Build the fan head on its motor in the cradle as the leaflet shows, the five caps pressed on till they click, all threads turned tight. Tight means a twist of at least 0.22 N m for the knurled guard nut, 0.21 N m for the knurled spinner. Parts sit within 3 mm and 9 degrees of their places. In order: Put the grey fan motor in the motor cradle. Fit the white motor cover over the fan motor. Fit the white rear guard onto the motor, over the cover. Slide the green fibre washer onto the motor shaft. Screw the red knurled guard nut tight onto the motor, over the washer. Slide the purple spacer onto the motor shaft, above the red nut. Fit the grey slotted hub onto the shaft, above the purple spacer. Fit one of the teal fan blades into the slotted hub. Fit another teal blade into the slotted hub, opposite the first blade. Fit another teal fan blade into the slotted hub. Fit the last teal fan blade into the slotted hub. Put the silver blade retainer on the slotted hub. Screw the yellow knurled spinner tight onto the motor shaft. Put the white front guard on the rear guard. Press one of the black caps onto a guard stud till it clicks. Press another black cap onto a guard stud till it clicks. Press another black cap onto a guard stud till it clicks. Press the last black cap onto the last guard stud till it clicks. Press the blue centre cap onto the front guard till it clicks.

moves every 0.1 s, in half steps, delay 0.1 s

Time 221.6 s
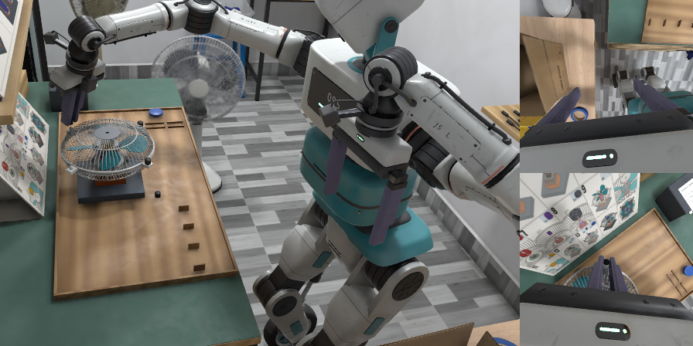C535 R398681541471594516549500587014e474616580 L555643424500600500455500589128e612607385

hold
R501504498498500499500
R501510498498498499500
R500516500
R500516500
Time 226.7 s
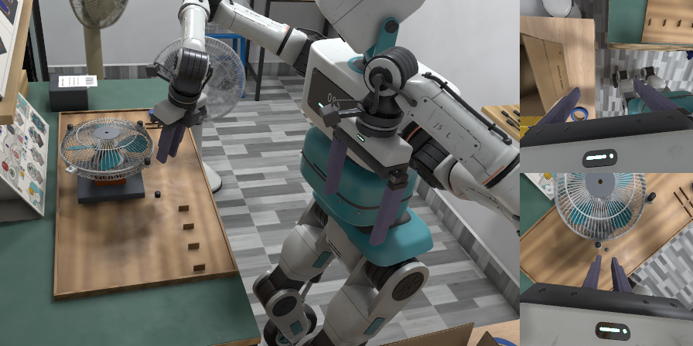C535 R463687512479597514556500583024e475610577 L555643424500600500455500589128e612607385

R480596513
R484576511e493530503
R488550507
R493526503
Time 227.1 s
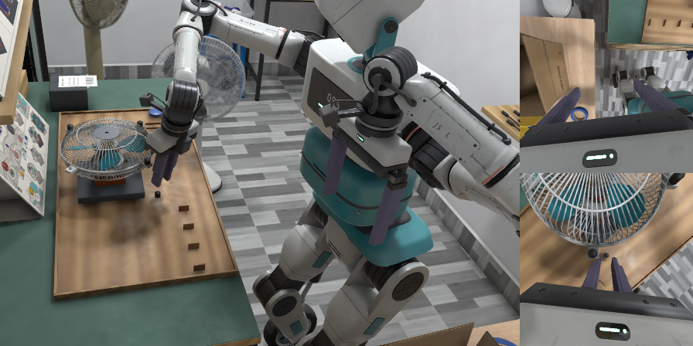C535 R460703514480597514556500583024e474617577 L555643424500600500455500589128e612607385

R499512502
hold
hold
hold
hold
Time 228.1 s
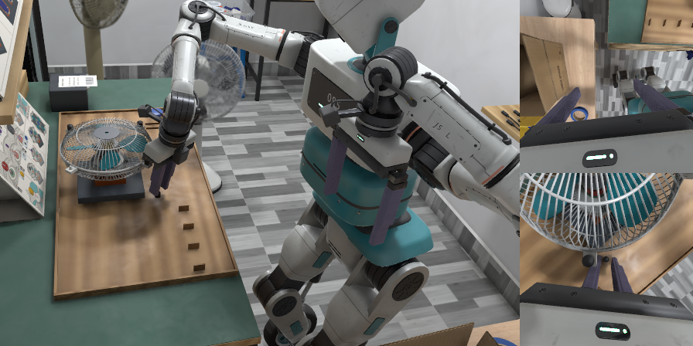C535 R458711516480597514556500583024e473621577 L555643424500600500455500589128e612607385

R496516502
R499508502
hold
R500502500
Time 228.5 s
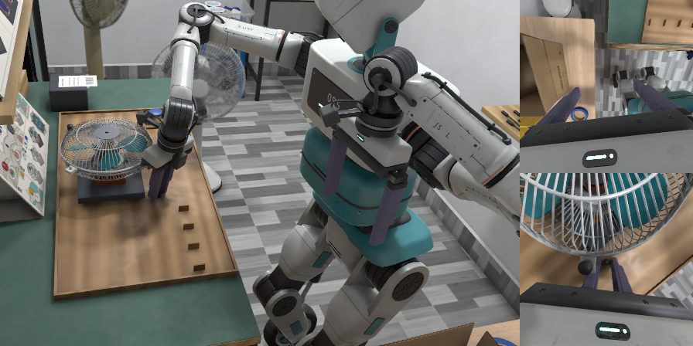C535 R457714516479597514555500583024e473622577 L555643424500600500455500589128e612607385

R500500500500500500476
hold
hold
hold
hold
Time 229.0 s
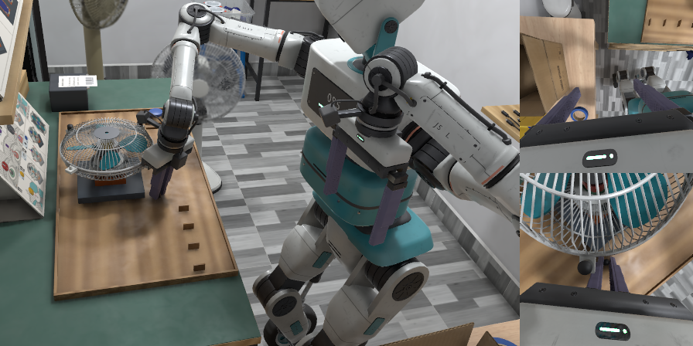C535 R458713516479597514555500583014e473622577 L555643424500600500455500589128e612607385

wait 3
R505472496
R513440491
R517414487
R521402485
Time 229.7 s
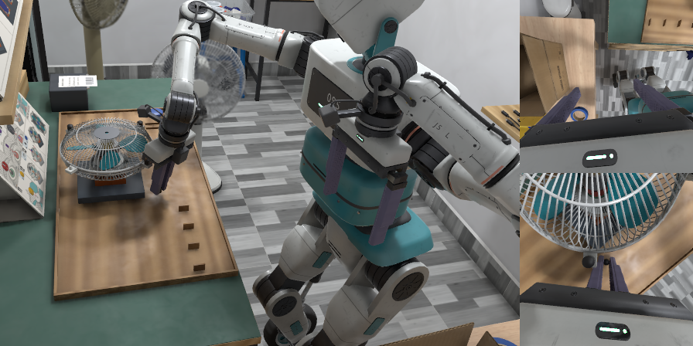C535 R459705515479597513555500583014e474617578 L555643424500600500455500589128e612607385

R521396485e512446493
R521400485501504498500e514446490
R515414488500524500500
R505432492500548500500
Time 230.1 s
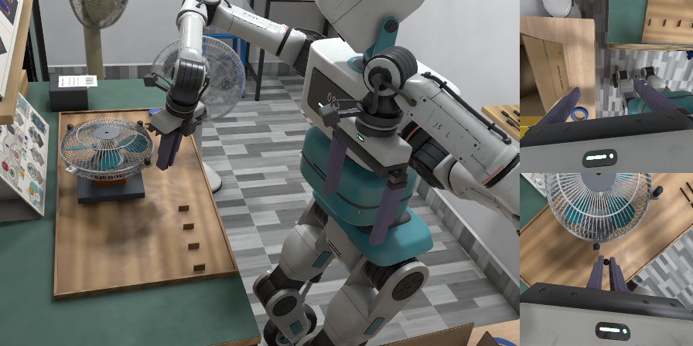C535 R464683511480597514558500582014e476607576 L555643424500600500455500589128e612607385

R485452493501572498500
R467470493501586498500
R459486493500590500500
R459494493501592503500e499498464
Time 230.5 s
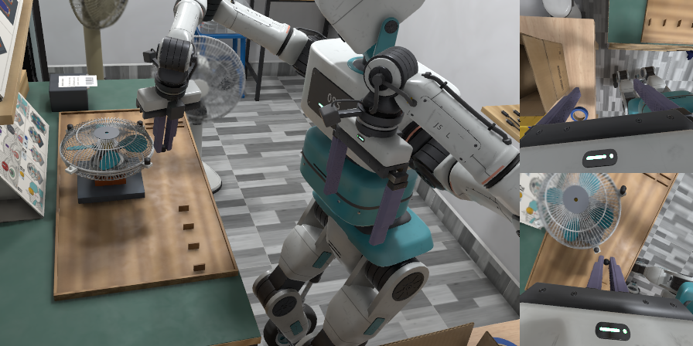C535 R458673510494597523595499530014e476605568 L555643424500600500455500589128e612607385

R461496494501592503500e500500467
R464496494499592502500e498506473
R467498493499592502500e497510475
R466498490499590502500e498510477
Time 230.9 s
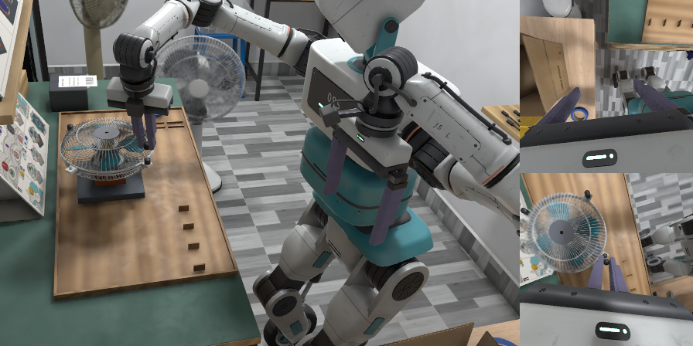C535 R451672508508597523595499469014e476606561 L555643424500600500455500589128e612607385

R466498490502590501500
R466496490502592501500
R467498489499592502500
R467496489499592502500
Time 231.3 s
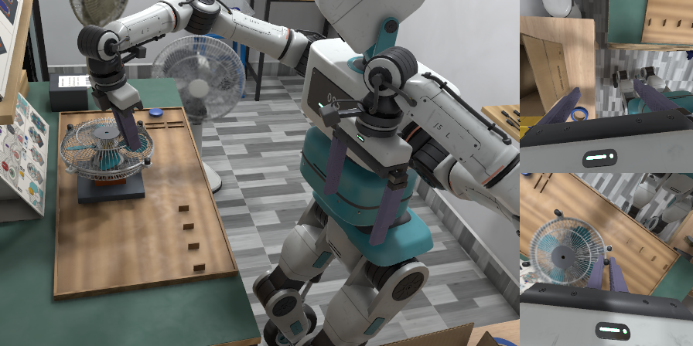C535 R444672506521597513553500415014e475609557 L555643424500600500455500589128e612607385

R464496489500592500500
R463498488502592501500
R461498487502592501500
R461496487499592502500
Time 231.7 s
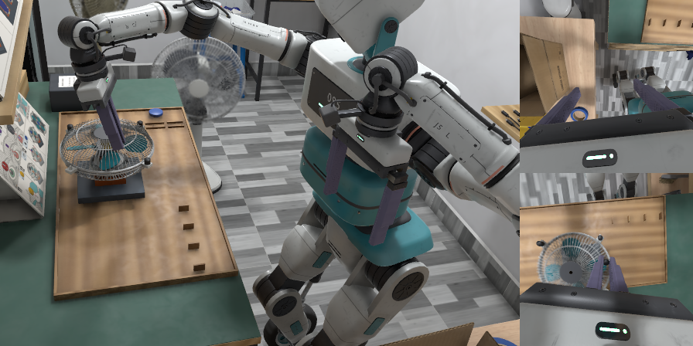C535 R436671503525597497486501401014e475611557 L555643424500600500455500589128e612607385

R458496488499592502500
R455496488500592500500e503490514
R454496487500592500500
R451496488500592500500
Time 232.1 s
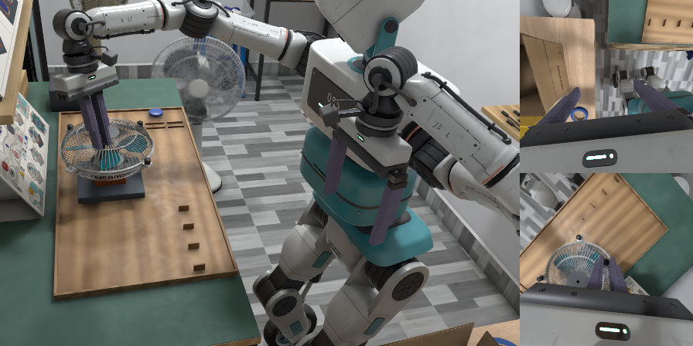C535 R427670501517597482426500433014e475609559 L555643424500600500455500589128e612607385

R449500491500592500500
R446504492500594500500
R450520492502590501500
R458538495502582501500
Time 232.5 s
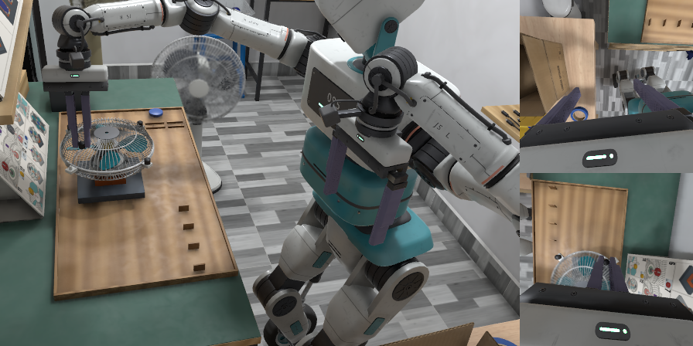C535 R416671499502597475400501496014e475609560 L555643424500600500455500589128e612607385

R476544497499556502500
R491540499499526502500
R497526501500510500500
R500512500
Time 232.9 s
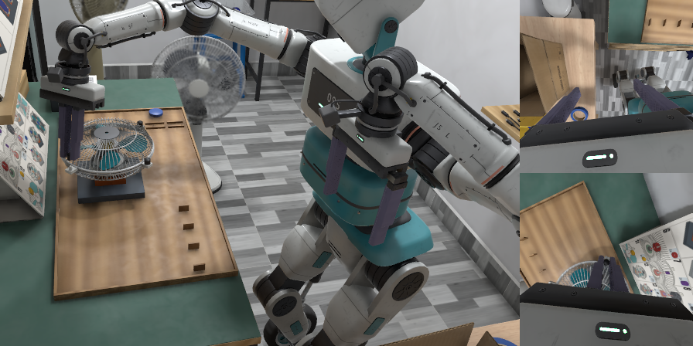C535 R411680498493597477405500531014e475610561 L555643424500600500455500589128e612607385

hold
hold
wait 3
R498508499
R497514501499502502500
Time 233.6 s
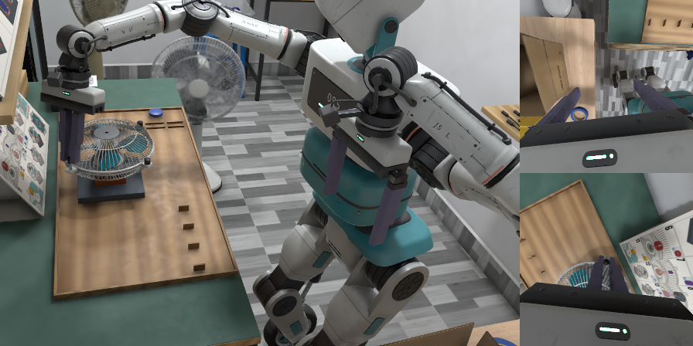C535 R411681498493597477405500531014e474611561 L555643424500600500455500589128e612607385

R498516499
R499514502
R500510500
R500506500
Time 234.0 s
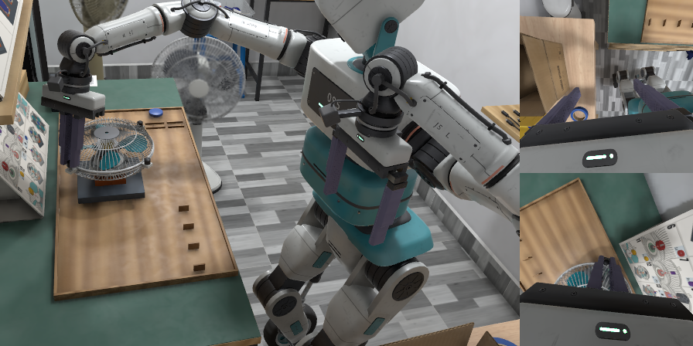C535 R411684498491597476405500532014e474612562 L555643424500600500455500589128e612607385

hold
hold
hold
R500508500
R500516500
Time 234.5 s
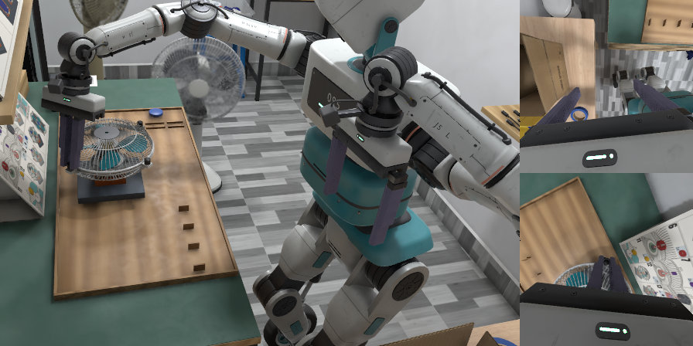C535 R411684498492597477405499532014e474612562 L555643424500600500455500589128e612607385

R500520500
R501524503
hold
hold
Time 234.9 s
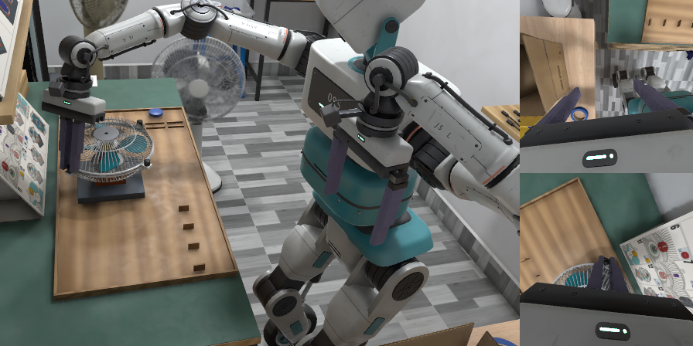C535 R411686497491596475405499532014e474613562 L556643424500600500455500589128e612607385

R502508508
R502500508
R501494506
R501490503
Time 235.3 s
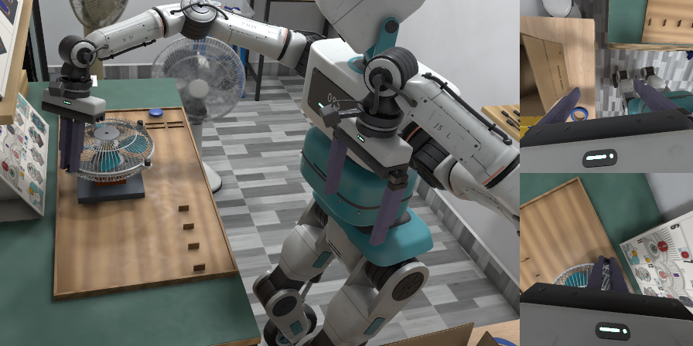C535 R411685498491597476405499532014e474612562 L555643424500600500455500589128e612607385

R500490500
hold
hold
hold
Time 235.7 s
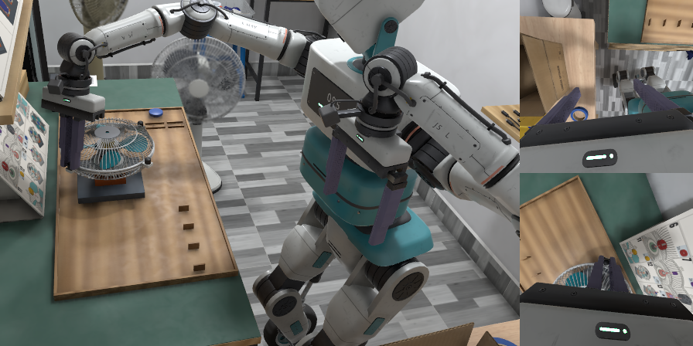C535 R411685498492597477405500532014e474612562 L555643424500600500455500589128e612607385

hold
R501500498
R501504498500500500510
hold
hold
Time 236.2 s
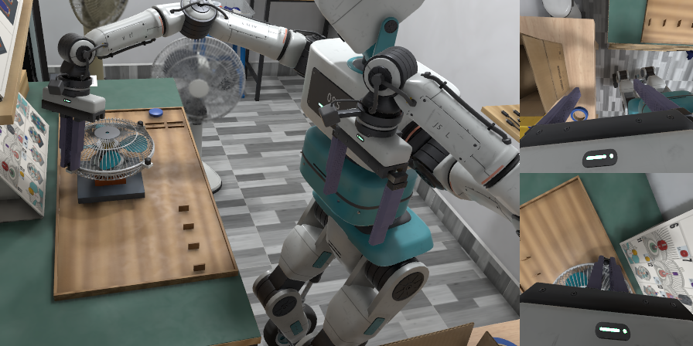C535 R411685498492597477405500532014e474612562 L555643424500600500455500589128e612607385

hold
hold
hold
R499496502
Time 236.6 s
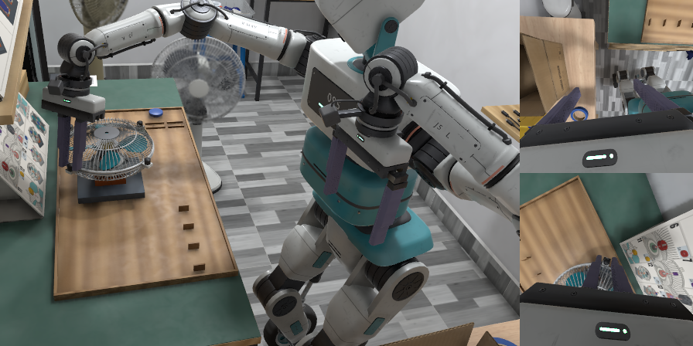C535 R411685498492597477405500532024e474612562 L555643424500600500455500589128e612607385

R502472508
R505444515500498500500
R509418523500490500500
R513410532500478500530
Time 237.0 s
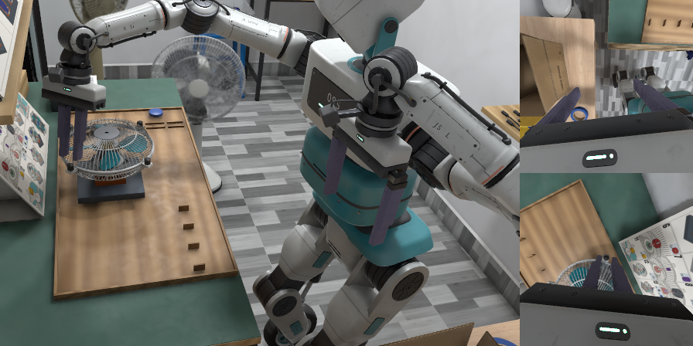C535 R412671502493597476404500527024e475607565 L555643424500600500455500589128e612607385

R517424548503466499500
R519450567504456498500
R526480583504444498500
R529506596506432499500e508500562
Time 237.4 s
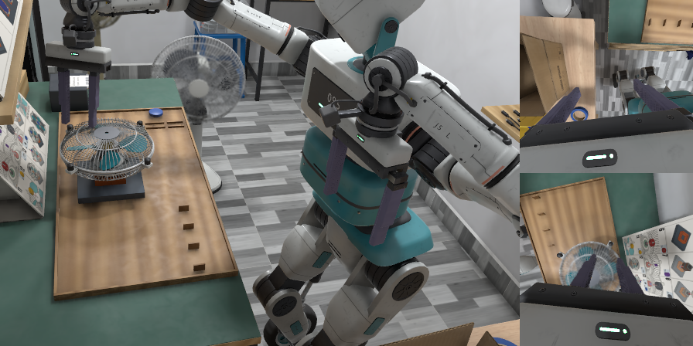C535 R416662515501597477400500497054e477604574 L555643424500600500455500589128e612607385

R529522604506424502500
R528528605506418502500
R529530606506412502500
R528530605507408504500
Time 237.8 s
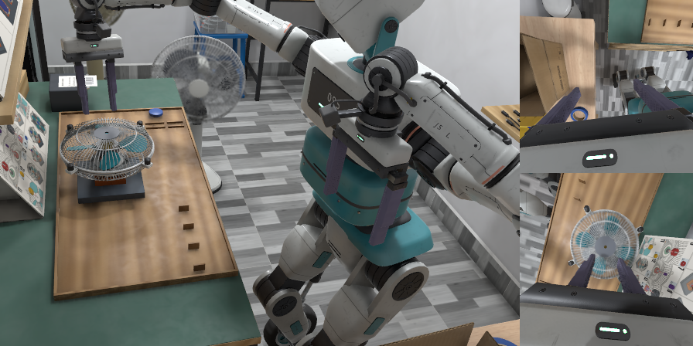C535 R423668538511598485420500440054e479606588 L555643424500600500455500589128e612607385

R527528603506408506500
R525528602504408505500
R524528600504406505500
R522528599503406507500e530516564
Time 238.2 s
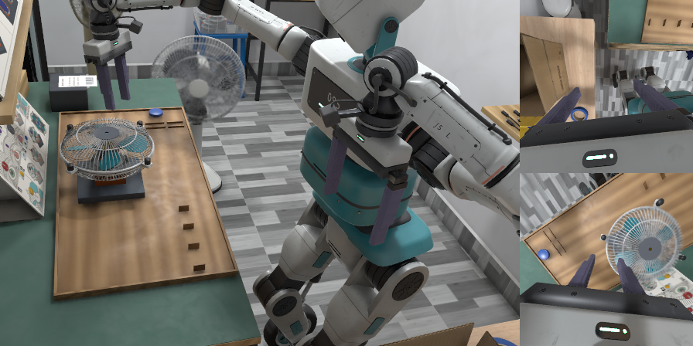C535 R428674560512599497478500403054e484611602 L555643424500600500455500589128e612607385

R522526597501408506500e538518567
R522528599500408504500e543530570
R522530599498406506500e548536571
R521528601497408505500
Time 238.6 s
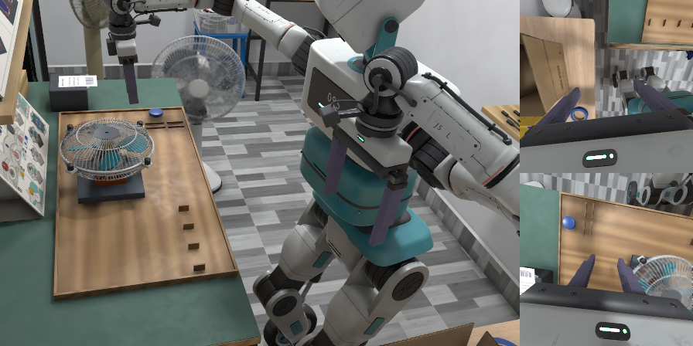C535 R433681584506600504553500415054e493617618 L555643424500600500455500589128e612607385

R524528600498410503500
R524530600496414502500
R523536598496420502500
R522544592496426502500
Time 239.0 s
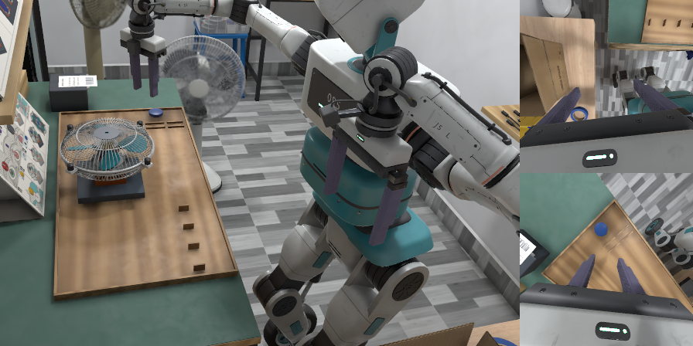C535 R438687604502600503590500456054e506628630 L555643424500600500455500589128e612607385

R517562575496434502500
R512574555497446501500
R508568531498462499500
R504550512500474500500
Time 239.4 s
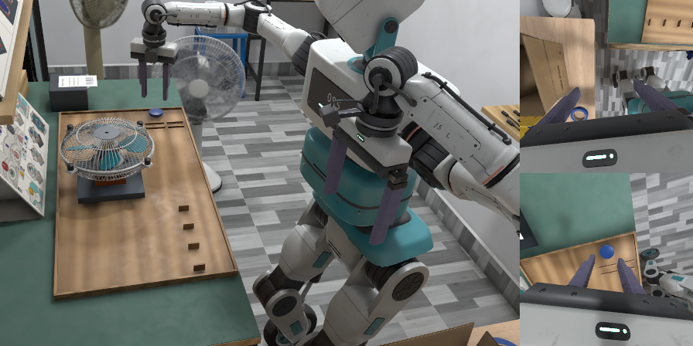C535 R441701616500600500600500496054e513635635 L555643424500600500455500589128e612607385

R501528503500486500500
R500512500
hold
hold
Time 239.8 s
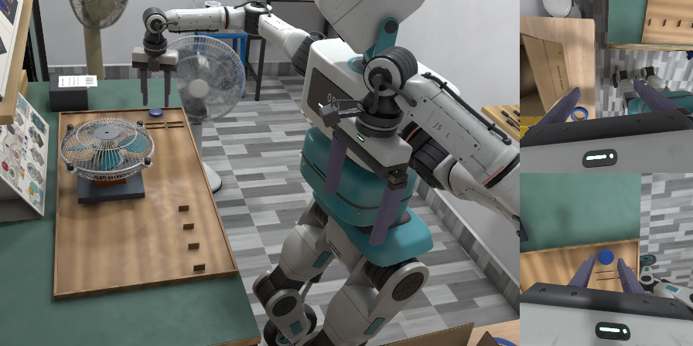C535 R441705616500600500600500502054e514635635 L555643424500600500455500589128e612607385

hold
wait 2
R498518499
R498534499
R500534500500498500500
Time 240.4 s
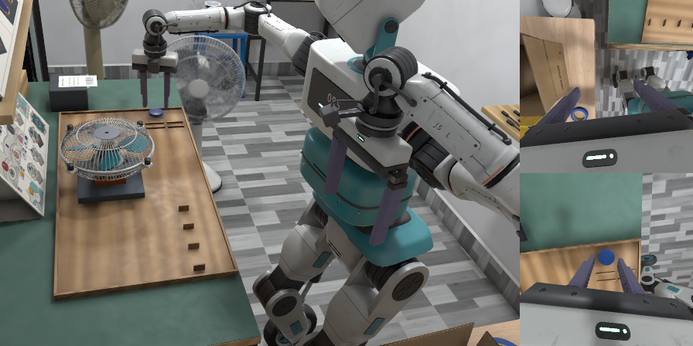C535 R441708616500600500600500502054e513635635 L555643424500600500455500589128e612607385

R499526502
R499514502
R500506500
hold
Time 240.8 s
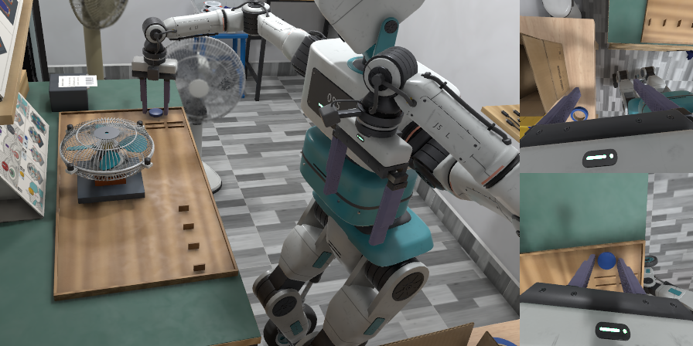C535 R440712616500600500600500503054e513635635 L555643424500600500455500589128e612607385

hold
R500500500500500500460
R500500500500500500460
R500500500500500500460
R500500500500500500460
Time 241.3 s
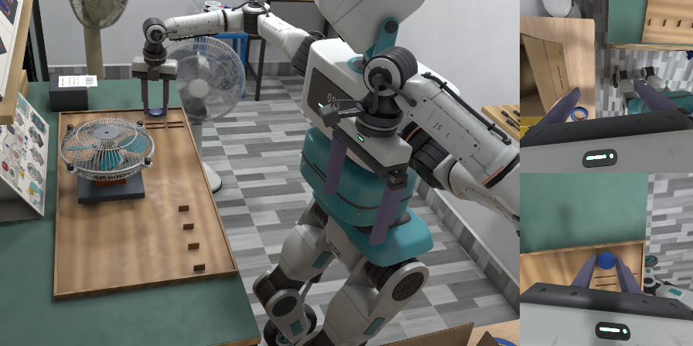C535 R441712616500600500600500503042e513635635 L555643424500600500455500589128e612607385

R500500500500500500490
R500500500500500500490
R500500500500500500490
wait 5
R500470500
R499440494
R495424471500502500500
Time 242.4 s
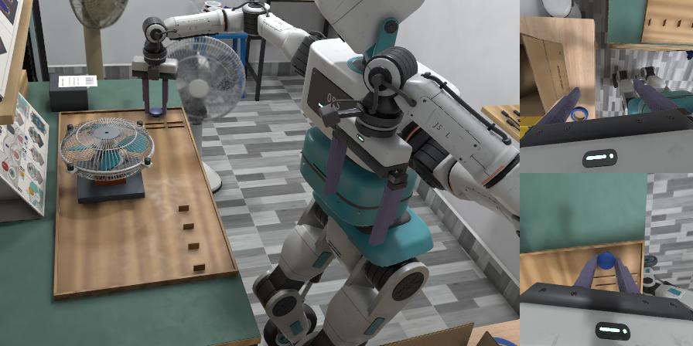C535 R440706616500600500600500503042e513635635 L555643424500600500455500589128e612607385

R490426444
R487438420
R486452406500502500500
R483456399
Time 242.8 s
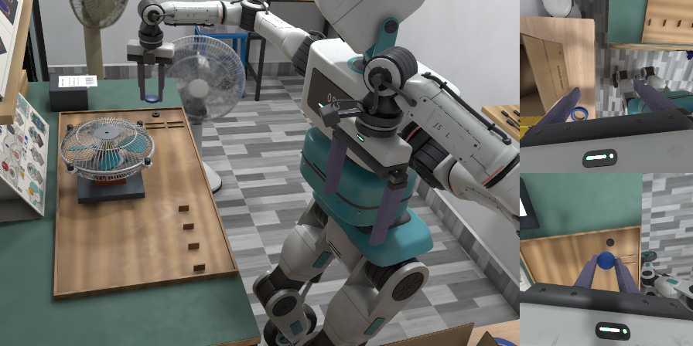C535 R438693603500600500600500502042e506630631 L555643424500600500455500589128e612607385

R483458399500502500500
R483458399498504499500
R483458399
R483456399500502500500
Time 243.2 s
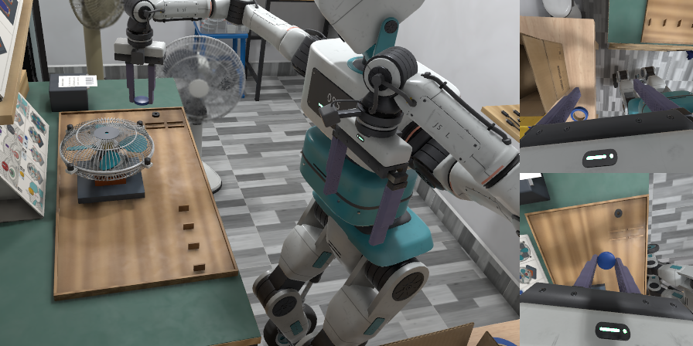C535 R435684581500600500600500499042e495622621 L555643424500600500455500589128e612607385

R483458399500502500500e455460440
R483458399499504502500e458458435
R483456399e461460430
R483458399499502502500
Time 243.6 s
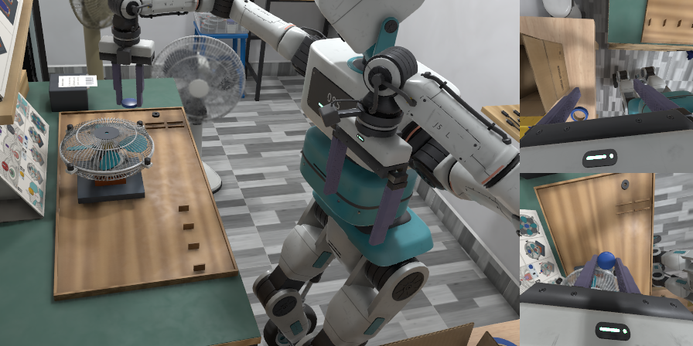C535 R431675559500600501600500497042e486613607 L555643424500600500455500589128e612607385

R483458399498502499500
R483458399498502499500
R484462402499502502500
R486486418
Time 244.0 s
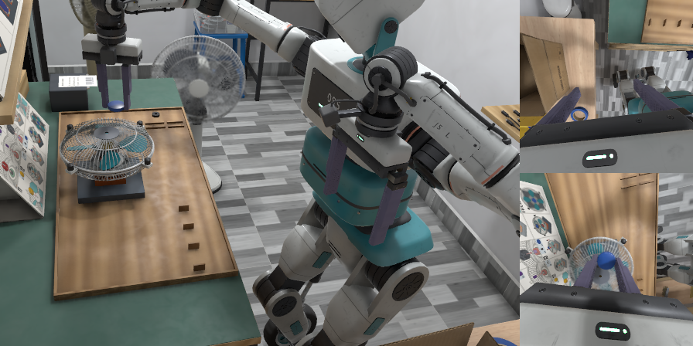C535 R428665537501600500600499495042e479607588 L555643424500600500455500589128e612607385

R489514439
R493534467
R498542489
R500530500
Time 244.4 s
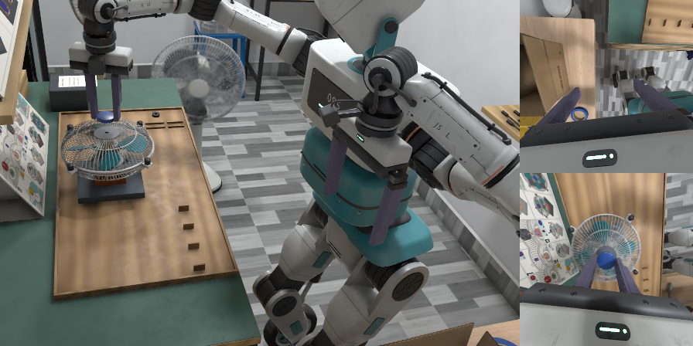C535 R426669525500600500600500495042e476609581 L555643424500600500455500589128e612607385

R499514502
hold
hold
hold
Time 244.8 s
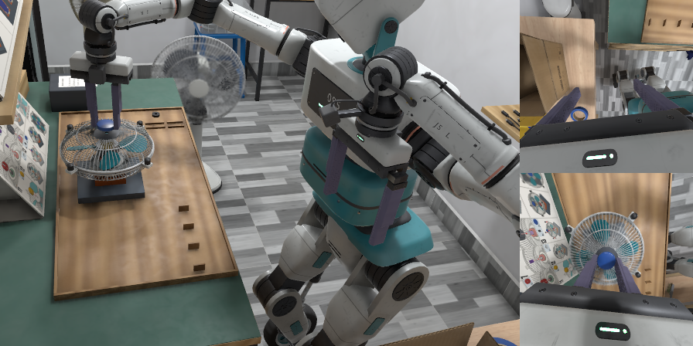C535 R426672526500600500600500495042e476610581 L555643424500600500455500589128e612607385

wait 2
R500504500500502500500
R501510498501502498500
R501516498
R500516500
R500510500
